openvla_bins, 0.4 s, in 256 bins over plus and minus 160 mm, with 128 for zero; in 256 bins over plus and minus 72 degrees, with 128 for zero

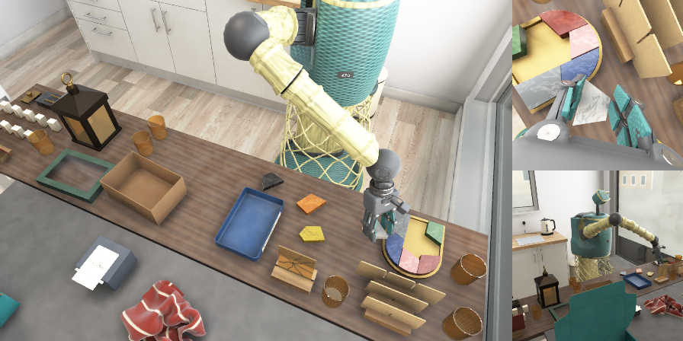R 366 177 1018, 14 83 54, -93 30 -21, 51. Base. Camera 1002, -2 -62 -78

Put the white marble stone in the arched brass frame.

164 127 122 127 93 84 93 128 128 128
